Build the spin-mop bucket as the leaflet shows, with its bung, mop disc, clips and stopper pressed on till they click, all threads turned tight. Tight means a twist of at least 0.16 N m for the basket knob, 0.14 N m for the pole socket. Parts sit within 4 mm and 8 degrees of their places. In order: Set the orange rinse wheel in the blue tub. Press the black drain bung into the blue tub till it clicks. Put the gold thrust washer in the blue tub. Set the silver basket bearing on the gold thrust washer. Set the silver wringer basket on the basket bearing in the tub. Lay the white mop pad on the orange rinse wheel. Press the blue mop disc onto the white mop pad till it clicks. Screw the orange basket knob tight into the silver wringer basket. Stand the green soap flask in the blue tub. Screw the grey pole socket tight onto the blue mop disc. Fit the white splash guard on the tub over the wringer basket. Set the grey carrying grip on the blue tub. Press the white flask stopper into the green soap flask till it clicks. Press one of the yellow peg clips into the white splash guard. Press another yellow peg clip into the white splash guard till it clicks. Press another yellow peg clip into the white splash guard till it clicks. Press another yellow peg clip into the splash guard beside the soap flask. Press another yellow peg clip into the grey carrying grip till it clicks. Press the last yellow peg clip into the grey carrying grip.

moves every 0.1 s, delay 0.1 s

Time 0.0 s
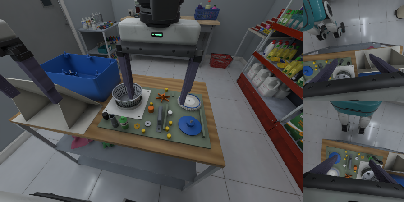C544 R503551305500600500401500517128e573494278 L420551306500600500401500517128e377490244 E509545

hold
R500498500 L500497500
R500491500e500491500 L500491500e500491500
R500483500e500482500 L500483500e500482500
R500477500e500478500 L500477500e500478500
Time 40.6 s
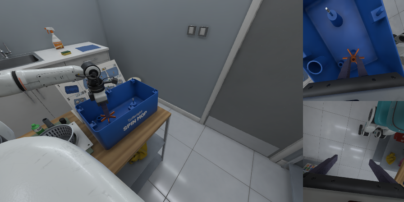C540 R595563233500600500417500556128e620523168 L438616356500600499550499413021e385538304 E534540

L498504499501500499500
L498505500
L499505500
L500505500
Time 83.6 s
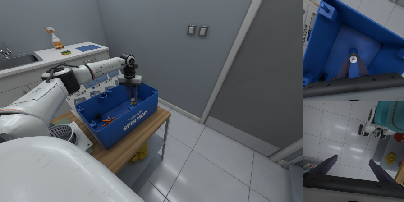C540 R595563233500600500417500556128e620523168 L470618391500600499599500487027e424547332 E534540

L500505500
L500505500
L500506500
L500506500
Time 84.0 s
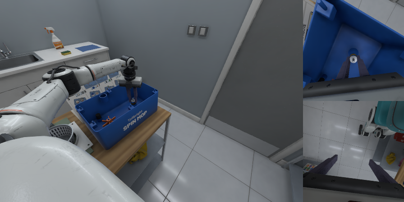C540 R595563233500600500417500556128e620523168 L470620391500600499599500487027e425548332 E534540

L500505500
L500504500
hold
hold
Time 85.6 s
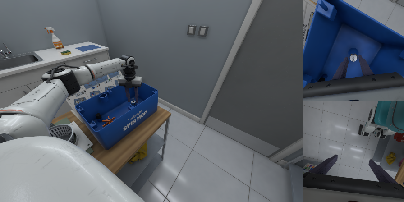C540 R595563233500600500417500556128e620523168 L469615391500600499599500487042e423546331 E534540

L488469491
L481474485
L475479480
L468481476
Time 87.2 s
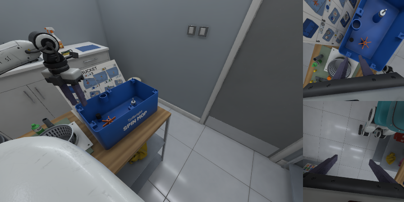C540 R595563233500600500417500556128e620523168 L410588345501600501599499487042e373534278 E534540

L466519473
L467527475
L469533476
L471535478e499503469
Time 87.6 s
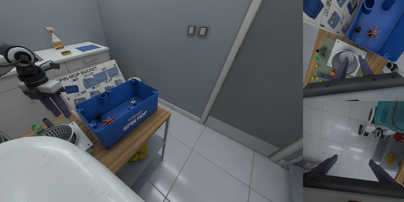C540 R595563233500600500417500556128e620523168 L394600332501600500599499487042e370533260 E534540

L473534479e500506473
L478528483
L482523487500500501500
L488516491
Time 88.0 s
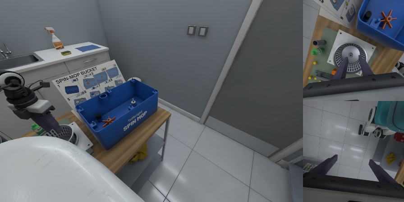C540 R595564233500600500417500556128e620524168 L384613324500600500599500487042e370535251 E534540

L493509494
L496504497
hold
L500500500
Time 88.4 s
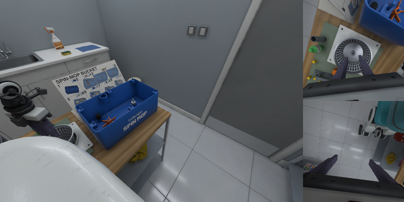C540 R595564233500600500417500556128e620524168 L382616323500600500599500487042e370535249 E534540

hold
hold
L499505500
L499510500
L499517501
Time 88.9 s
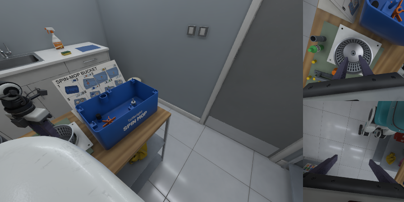C540 R595564233500600500417500556128e620524168 L381618323500600500599500487042e370536250 E534540

L499523500e499508504
L500525500
L500525501
L500525500
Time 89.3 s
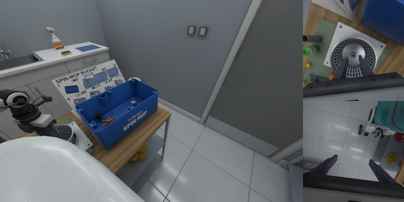C540 R595563233500600500417500556128e620523168 L381630323500600500599500487042e370538252 E534540

L500524500
L500519500e500507504
L501513500
L500506500
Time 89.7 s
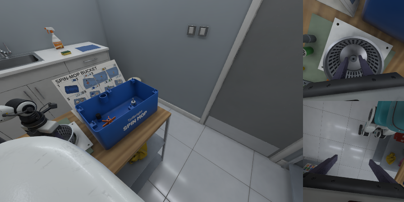C540 R595563233500600500417500556128e620523168 L381637323500600500599500487042e370540254 E534540

hold
hold
L500500500500500500479
hold
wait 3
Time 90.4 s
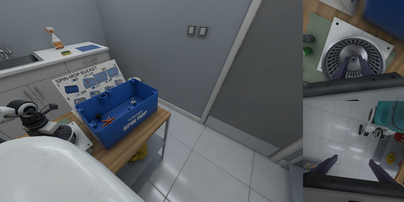C540 R595563233500600500417500556128e620523168 L381637323500600500599500487027e370540255 E534540

hold
L500499500
L500494500500500500491
L501487500
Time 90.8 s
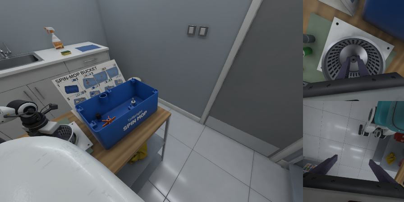C540 R595563233500600500417500556128e620523168 L381636323500600500599500487027e370539254 E534540

L502475501
L503464502e500494492
Re500500500 L506456504e500494494
L509451507e501493499
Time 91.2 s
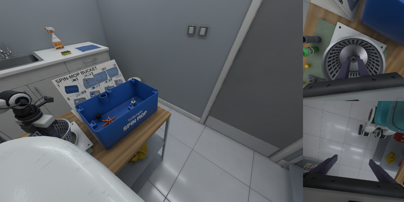C540 R595563233500600500417500556128e620523168 L383622324500600500599500487027e370537251 E534540

L511449509e500492504
L512449510e500491510
L513451510e499494511
L513455510e500495516
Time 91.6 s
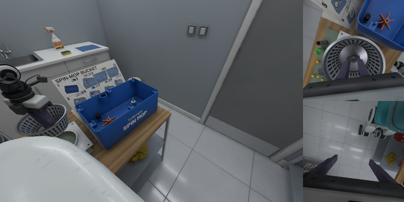C540 R595563233500600500417500556128e620523168 L388599328500600500599500487027e370534254 E534540

L513464511e500494517
L515474511e500498518
L522483518e501499527
L531492524e503501536
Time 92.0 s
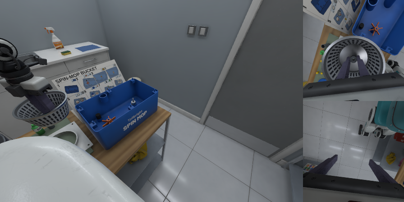C540 R595563233500600500417500556128e620523168 L395587334500600500599500487027e370532264 E534540

L538497529
L541499533
L542500533
L542500533
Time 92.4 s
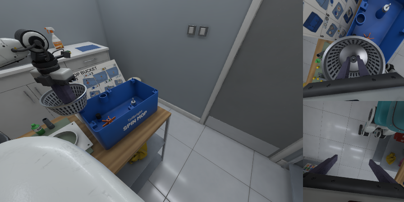C540 R595563233500600500417500556128e620523168 L415586349500600499599500487027e375532285 E534540

L542500533
L543500533
L542500533
L542499533
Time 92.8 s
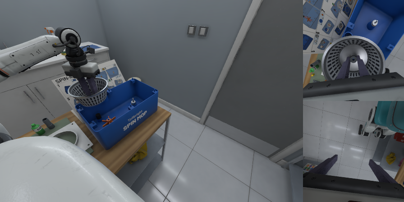C540 R595563233500600500417500556128e620523168 L432586362500600499599500487027e386536306 E534540

L542499533
L542499533e537504536
L542501533e539501531
L541503532
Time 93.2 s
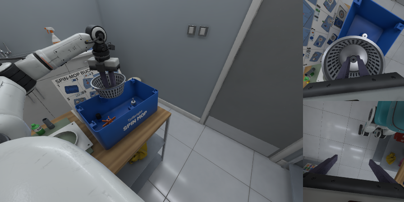C540 R595563233500600500417500556128e620523168 L451586377500600499599500487027e404539322 E534540

L536510528
L530517524
L524528520
L519535516
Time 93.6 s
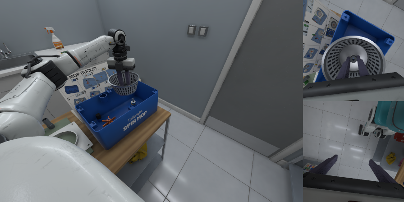C540 R595563233500600500417500556128e620523168 L465594387500600499599500487027e419541330 E534540

L513534512
L508528508
L504519504
L501512501
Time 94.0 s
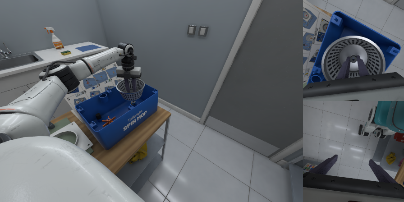C540 R595563233500600500417500556128e620523168 L470606391500600500599500487027e425545332 E534540

L500505500
hold
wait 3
L500500500
L500503500
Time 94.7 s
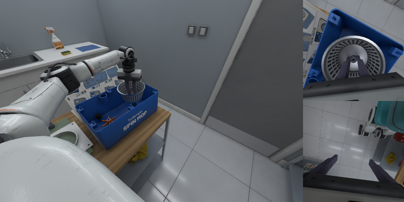C540 R595563233500600500417500556128e620523168 L470608391500600500599500487027e424546332 E534540

L500505499
L500505499
L500505500
L500505500
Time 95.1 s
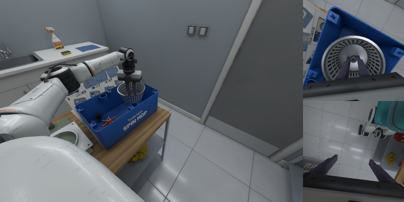C540 R595563233500600500417500556128e620523168 L470610391500600500599500487027e424547331 E534540

L500505500
L500505500
L500505500
L500505500
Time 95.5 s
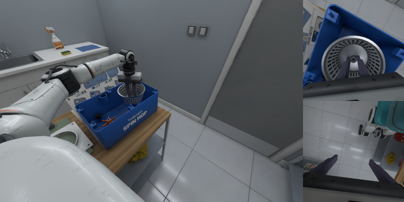C540 R595563233500600500417500556128e620523168 L470613391500600500599500487027e424548331 E534540

L500505500
L500505500
L500504500
L500505500
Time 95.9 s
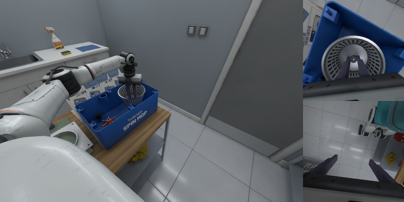C540 R595563233500600500417500556128e620523168 L470615391500600500599500487027e424549331 E534540

L500507500
L500500500
hold
hold
